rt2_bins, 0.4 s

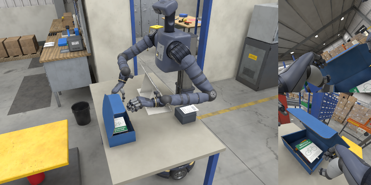R 473 127 968, -8 28 -96, 95 32 1, 32, tips 15 24 125, 21 70 126, 4 71 126, -12 71 121, -27 73 109. L 443 339 1040, 81 -9 -58, -58 -2 -81, 30, tips 15 -24 124, 21 -70 125, 4 -69 125, -13 -70 122, -27 -73 109. Base. Camera 634 1272 1720, -22 -83 -51, -96 28 -5

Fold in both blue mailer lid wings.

0 148 97 151 163 133 90 172 128 128 128 128 128 128 128 128 128 128 128 128 128 128 128 133 165 127 89 171 117 174 128 128 128 128 128 128 128 128 128 128 128 128 128 128 128 128 128 128
